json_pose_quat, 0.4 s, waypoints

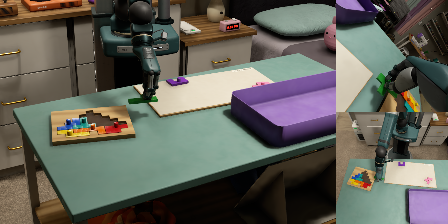R 692 -26 78, 1 -15 -99, 99 15 -2, 4, tips 16 37 124, 24 55 125, 6 57 125. Camera 2045 -248 712, -87 18 -45, 20 98 1
{"arm": {"position": [0.692, -0.026, 0.078], "rotation": [0.053, 0.649, 0.757, -0.056], "gripper": 0.004, "thumb": [0.016, 0.037, 0.124], "index": [0.024, 0.055, 0.125], "middle": [0.006, 0.057, 0.125]}}

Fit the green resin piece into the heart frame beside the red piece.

{"arm": {"position": [0.741, -0.119, 0.063], "rotation": [0.055, 0.691, 0.719, -0.061], "gripper": 0.000, "thumb": [0.015, 0.045, 0.122], "index": [0.023, 0.053, 0.124], "middle": [0.006, 0.051, 0.123]}}
